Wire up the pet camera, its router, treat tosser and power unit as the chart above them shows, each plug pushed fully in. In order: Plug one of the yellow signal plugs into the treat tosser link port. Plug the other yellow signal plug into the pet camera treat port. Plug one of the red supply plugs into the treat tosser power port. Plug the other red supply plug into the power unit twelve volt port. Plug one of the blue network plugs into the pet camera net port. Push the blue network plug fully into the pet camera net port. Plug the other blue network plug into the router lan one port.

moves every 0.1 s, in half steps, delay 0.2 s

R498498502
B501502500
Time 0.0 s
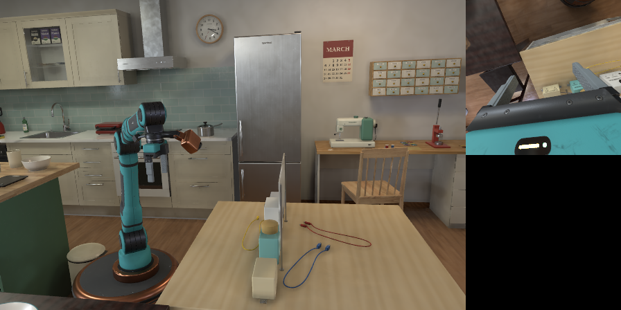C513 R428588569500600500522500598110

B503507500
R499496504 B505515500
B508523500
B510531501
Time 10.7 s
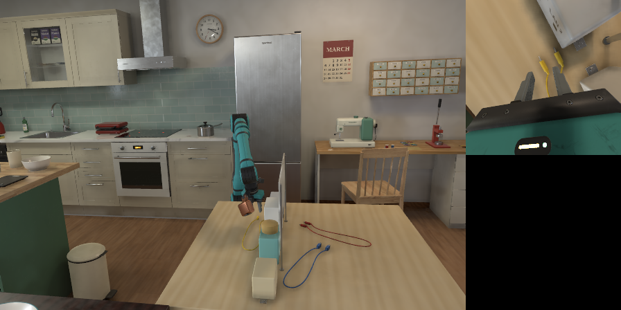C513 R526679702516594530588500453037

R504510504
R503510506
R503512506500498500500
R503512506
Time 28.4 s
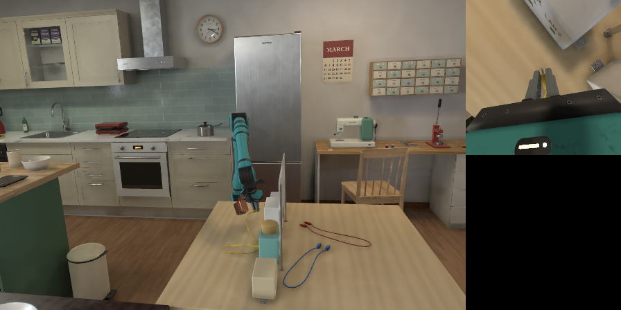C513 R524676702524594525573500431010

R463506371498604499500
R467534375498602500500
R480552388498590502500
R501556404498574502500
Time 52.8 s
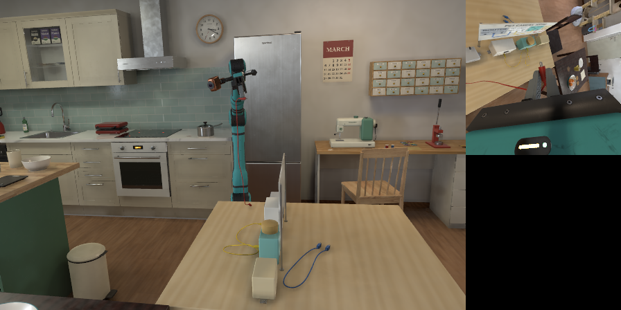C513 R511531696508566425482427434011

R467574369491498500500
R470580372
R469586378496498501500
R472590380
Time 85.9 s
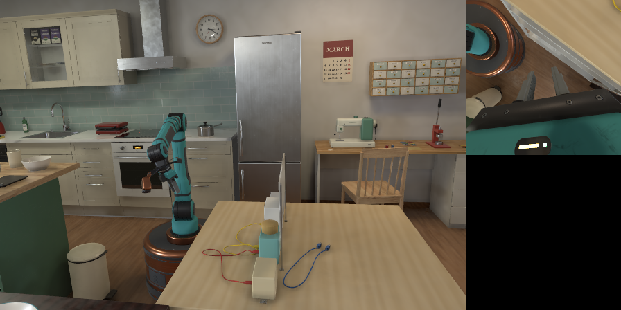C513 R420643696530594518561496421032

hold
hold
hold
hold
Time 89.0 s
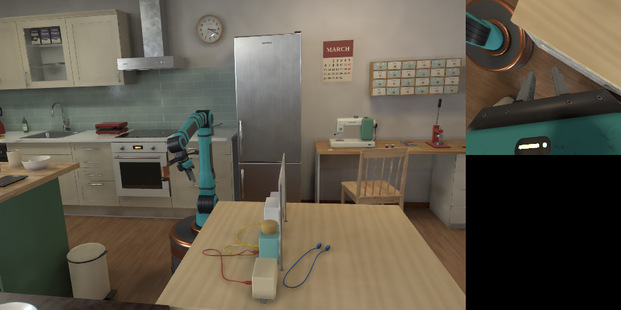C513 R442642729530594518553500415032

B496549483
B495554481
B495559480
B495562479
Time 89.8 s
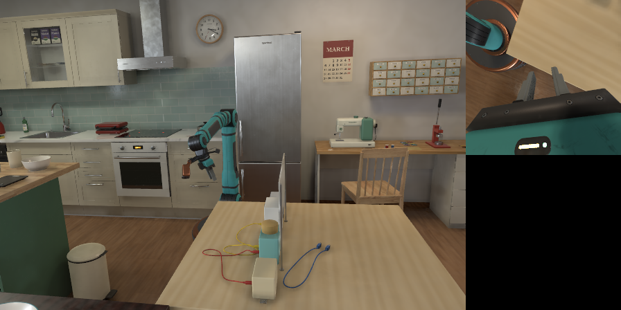C513 R473642733531594515544500410032

B494575474
B494576474
B494577473
B495577473
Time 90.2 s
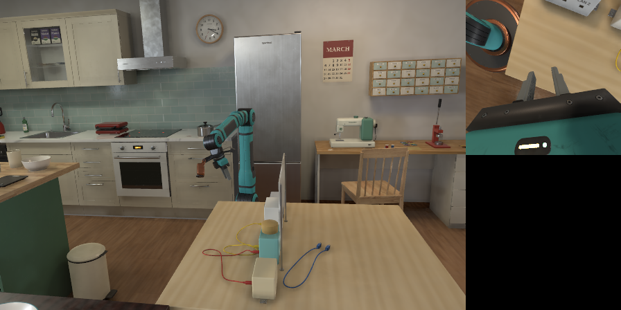C513 R495642733532594513537500407032

B495577474
B494575474
B494573474
B495571475
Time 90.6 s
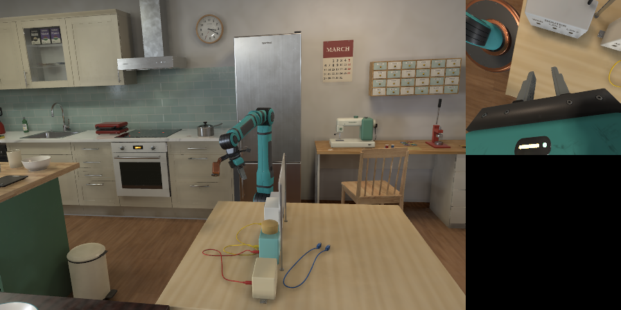C513 R517642732533594510530500405032

B495569476
B495566477
B495563479
B495559480
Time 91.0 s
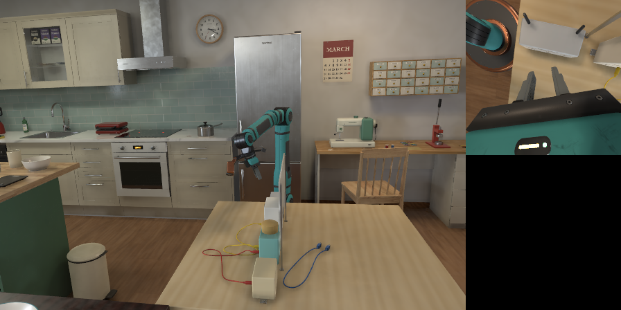C513 R537642729534594508523500403032

B495554481
B496549483
B497544485
B497539487
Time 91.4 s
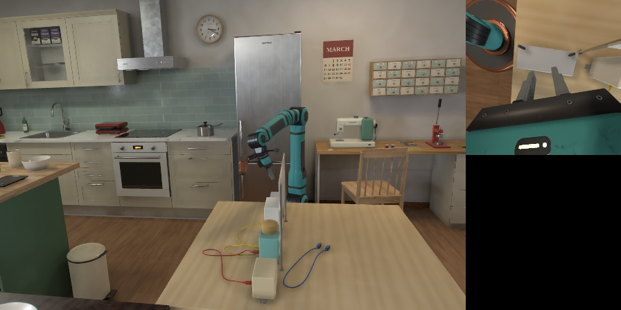C513 R554642726534594506517500401032

B497533488
B497527490
B498521493
B499515495
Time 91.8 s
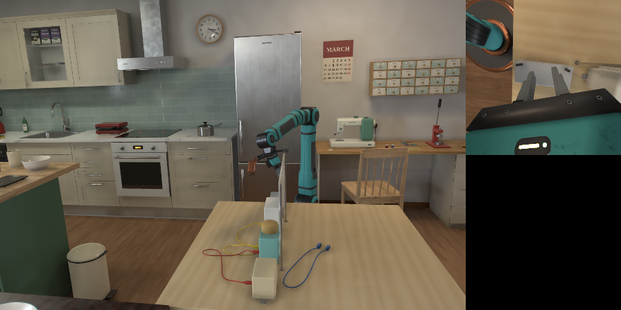C513 R564641724534594504513500401032

B499509497
hold
hold
hold
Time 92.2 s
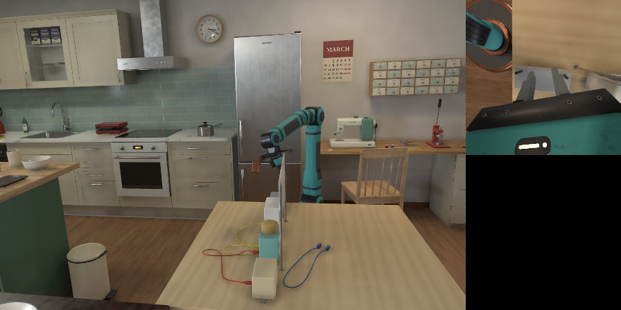C513 R568642723534594504512500401032

hold
hold
R521500505
R543502509500498500496
R579506516500496500500
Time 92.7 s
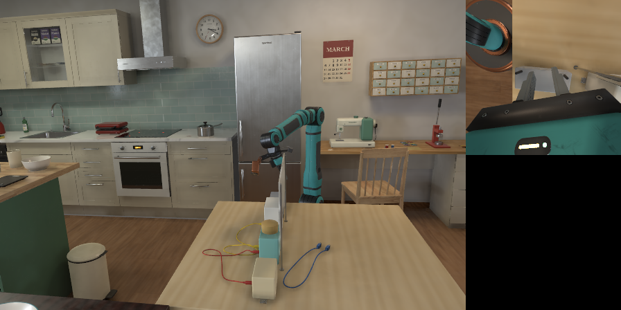C513 R568642723535594504512500401032

R605510521500494500497
R628514526500494500500
R640514527500494500497
R645516526498494500500
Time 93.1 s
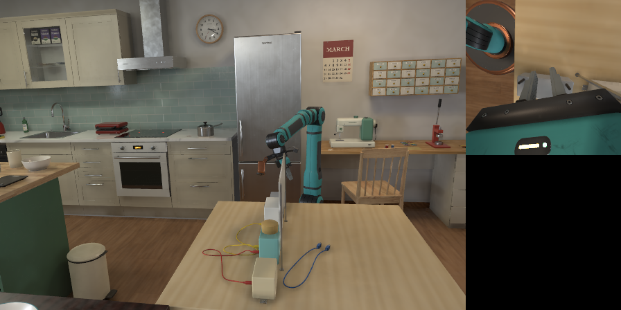C513 R580643725534594505514500401025

R646518518498490500500
R642524495496484498500
R632532466496478496497
R606538428492472496500
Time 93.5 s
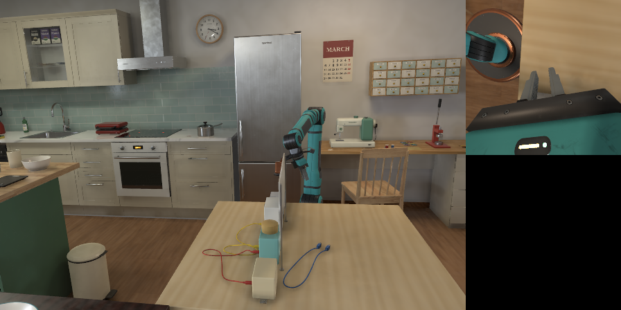C513 R604646729533594506519500402022

R574544398492468496500
R541544373490464496500
R516544361489464493500
R499542357489464492500
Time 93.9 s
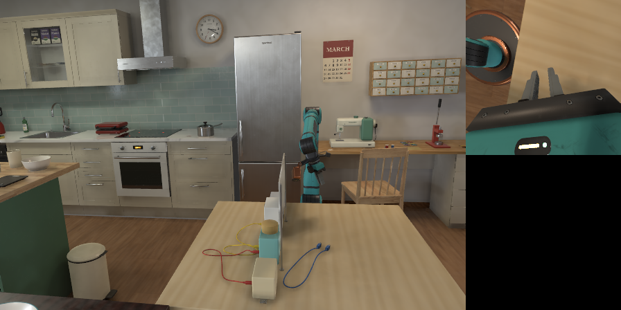C513 R620652717533594508534496406019

R490540358489464492500
R486540355489464493500
R484542356490464493500
R485542356490466492500
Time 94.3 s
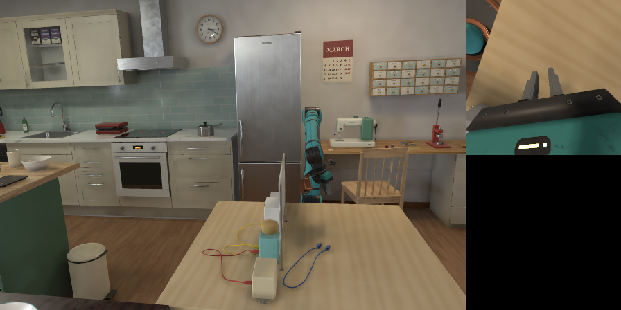C513 R620659694535593510553490416019

R483540356490466492500
R483540357491466491500
R480538358490468493500
R475538357491472492500
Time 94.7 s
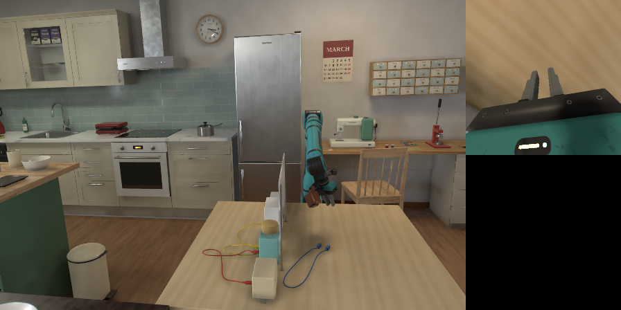C513 R618666670536592513568483429019

R468534358489474491500
R459532361491480489500
R451528363491484489500
R440522368491492488500
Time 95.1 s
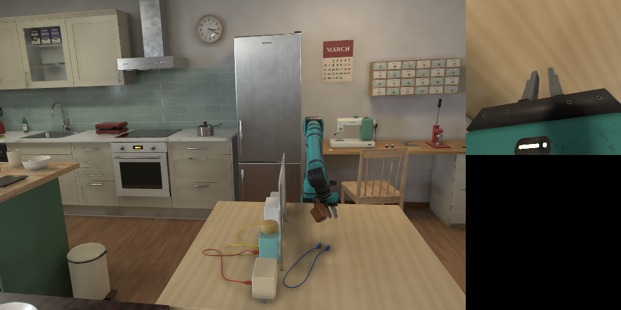C513 R614673646538591515578477443019

R434518371492496488500
R429516384493500489500
R428518398493500492500
R435516428
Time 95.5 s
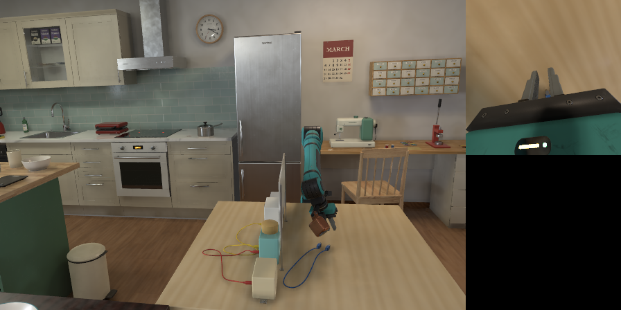C513 R604677624543589513580469448019

R446514455
R463508479
hold
hold
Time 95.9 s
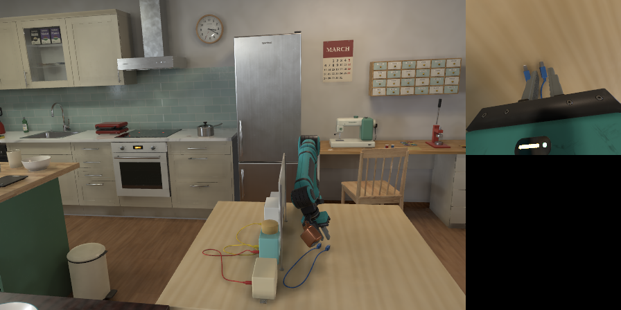C513 R594680612545588511579466449019

hold
hold
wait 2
R511512506
R521526509
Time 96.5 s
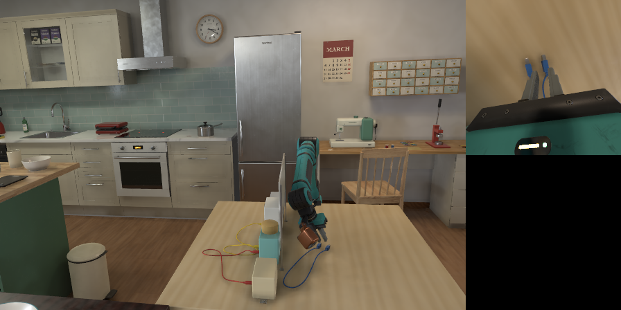C513 R593680611545588511579466449019

R523538510
R515538507
R506528505
R503516502
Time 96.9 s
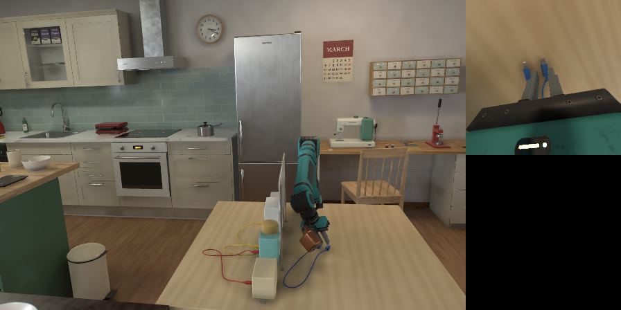C513 R596686612545588511579466449019

R504506501
R507502498501498498500
R511502496
R511502496
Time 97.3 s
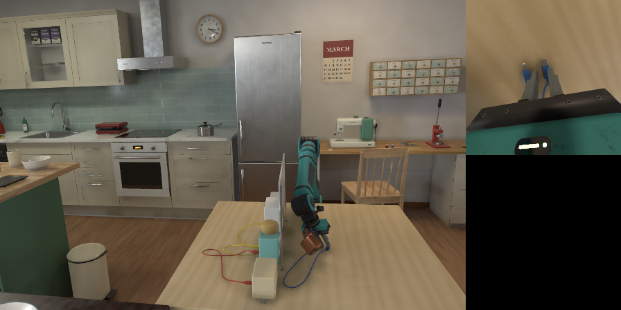C513 R596688612545588511579466449019

R511504496500500500500
R510506497
R508506496
R507504498500500500493
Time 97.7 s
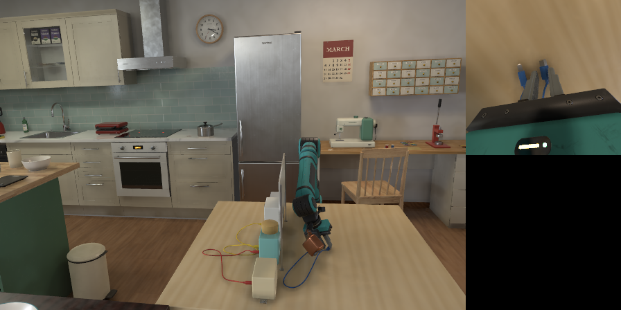C513 R598688611546588511579465449020

R505498496
hold
R503496500
R502496501500500503500
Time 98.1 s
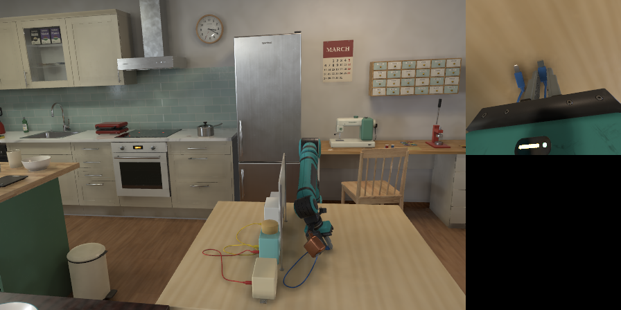C513 R599689610546588512579466449014

R502498501511500516500
R503502500521500532500
R506506499528500545500
R506508499530500548500
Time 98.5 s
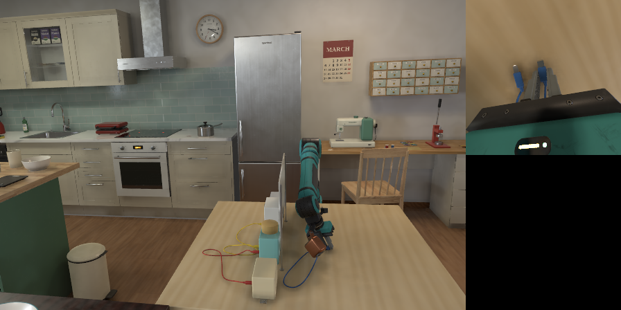C513 R600689610540590516581473448014

R502508501522500535500
R499508501
R499502501505500507500
R499498501500500503493
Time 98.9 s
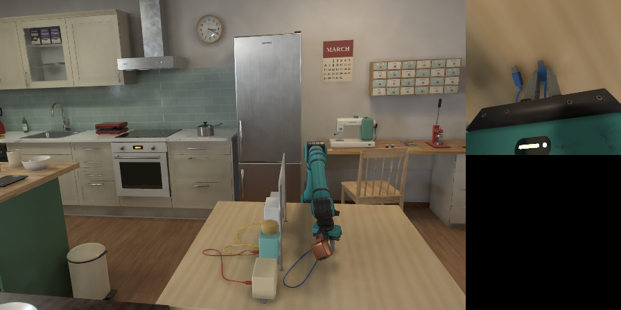C513 R600690610520594528584499446014

R499498501500500500493
R500498503500500500493
hold
hold
hold
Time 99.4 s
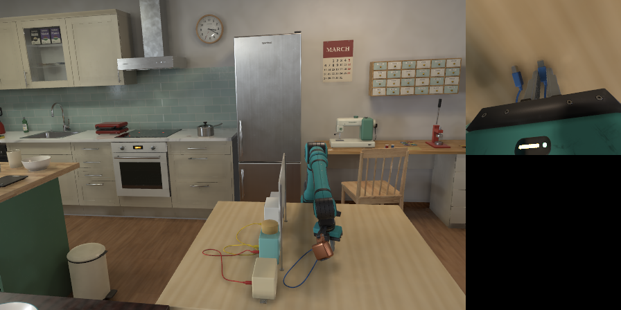C513 R600690610519594529584500446014

R497476503
R499452504
R500414508497502500500
R501386517496506502500
R504366531494514503500
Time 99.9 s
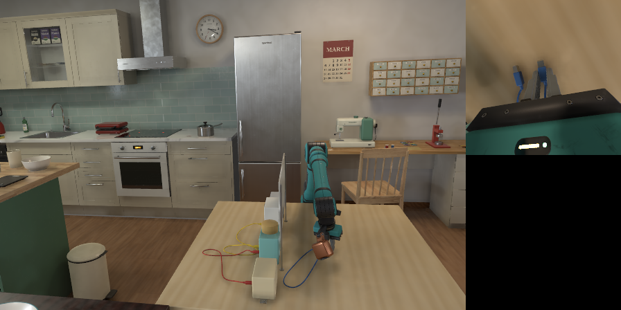C513 R600687610519594529584500445014

R505358548490520505500
R507358561489526506500
R508356567485528508500
R510358567482530509500
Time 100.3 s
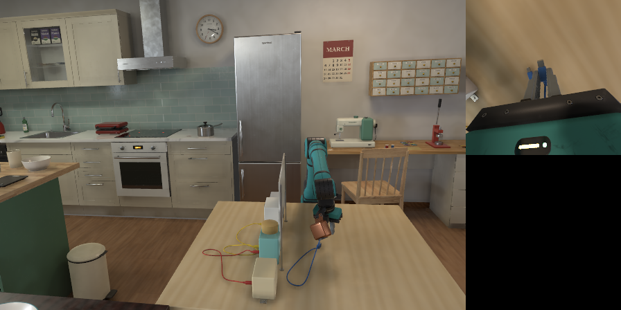C513 R601666615519595524579499439014

R509358567481530508500
R509358569477532508500
R507358571475532507500
R508360572473532509500
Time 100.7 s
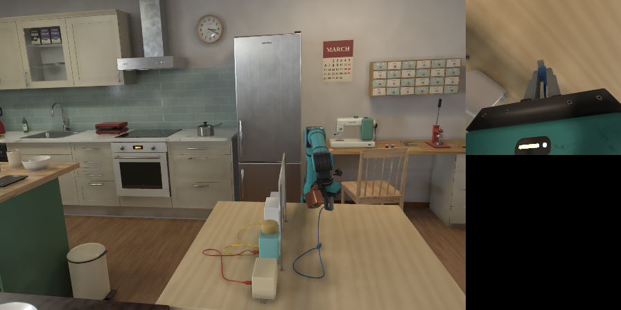C513 R602643625517598511568496426014

R508360574471530508500
R509362575473530507500
R509362577474530506500
R507364579475528504500
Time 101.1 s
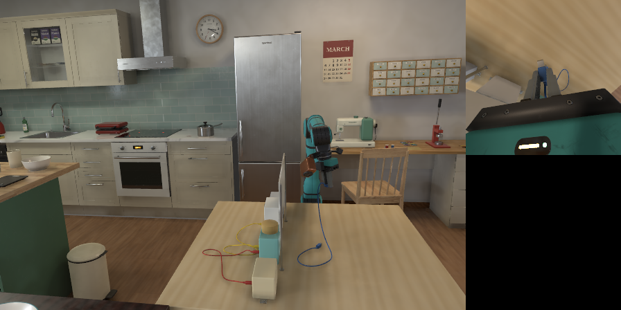C513 R604620637513599493554487417014

R507366581478528502500
R507366584479528501500
R508368586482528500500
R507370588480526500500
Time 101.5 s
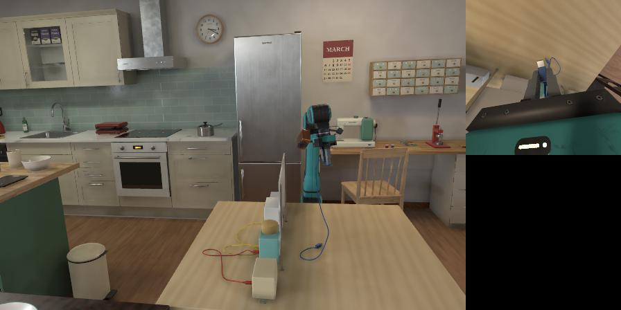C513 R605598649509597478540476411014

R507370589481526499500
R508372593479524499500
R507372594480524497500
R509374595480522498500
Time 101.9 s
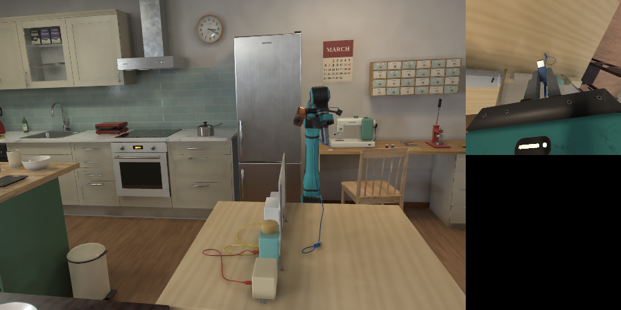C513 R607577663505594466526466409014

R509376597480522496500
R507378597479522494500
R508378598477522494500
R505378597477520493500
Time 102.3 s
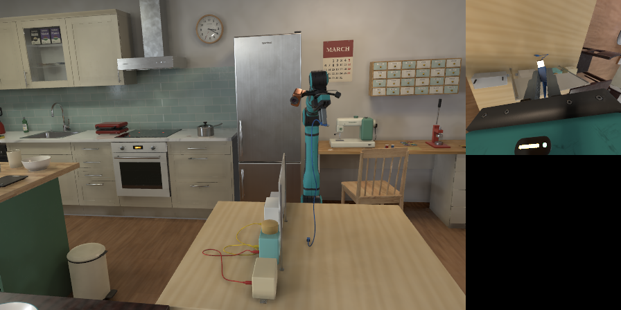C513 R608557679501589455513456411014

R505378594475520494500
R501382591475520493500
R497386586472522494500
R492392582472522493500
